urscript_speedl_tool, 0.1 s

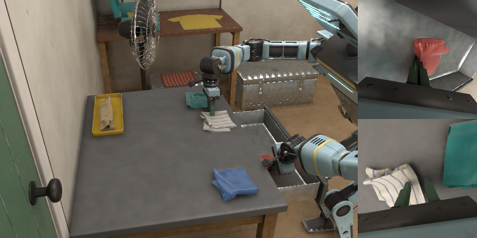R 127 772 1300, 3 100 -9, -17 10 98, 34. L 357 879 1044, -10 85 52, -13 -53 84, 3. Base. Camera 1554, -1 53 85, 100 2 0

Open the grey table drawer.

speedl(in_tool([0.000, 0.001, 0.006, 0.00, 0.00, 0.00]), a=5) # right
rq_move(177) # right
speedl(in_tool([-0.001, -0.033, -0.001, -0.14, 0.00, -0.02]), a=5) # left
rq_move(246) # left
set_base([0.000, 0.000, 0.00])
